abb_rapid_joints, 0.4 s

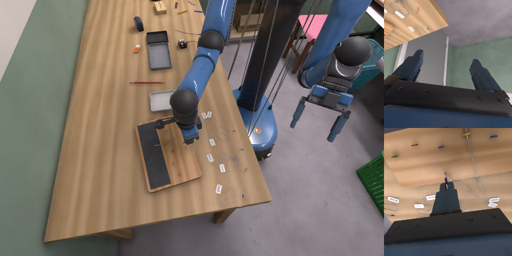R joints -12 46 58 3 -106 -125, 661 -84 76, -4 4 -100, -68 -74 0, 3. L joints 6 13 137 1 -108 -6, 533 257 229, 66 5 -75, 0 100 6, 94. Torso joints 602. Camera 976 100 739, -47 -25 -85, -48 88 0
T_ROB_R: MoveAbsJ [-11.8,45.8,58.0,2.7,-105.6,-124.8], vmax, fine, tool0;
T_ROB_R: g_MoveTo 2.6;
T_ROB_L: MoveAbsJ [5.9,12.6,137.2,1.3,-108.3,-6.2], vmax, fine, tool0;
T_ROB_L: g_MoveTo 94.0;
Set_torso [602.3];

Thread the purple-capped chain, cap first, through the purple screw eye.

T_ROB_R: MoveAbsJ [-11.8,46.0,58.8,2.7,-106.8,-124.8], vmax, fine, tool0;
T_ROB_R: g_MoveTo 0.0;
T_ROB_L: MoveAbsJ [5.9,13.8,137.6,1.4,-109.9,-6.2], vmax, fine, tool0;
Set_torso [574.0];
